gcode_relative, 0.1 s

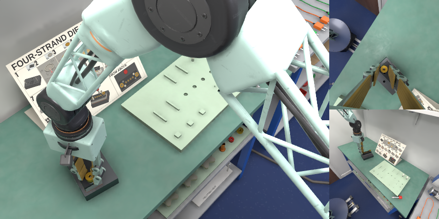R 784 165 107, 1 0 -100, 90 44 1, 35. Camera 294 377 1041, 42 -44 -79, -72 -69 0

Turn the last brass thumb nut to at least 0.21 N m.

G91 G1 X0.4 Y0.0 Z-0.2 A0.0 B0.1 C8.9 S34.6
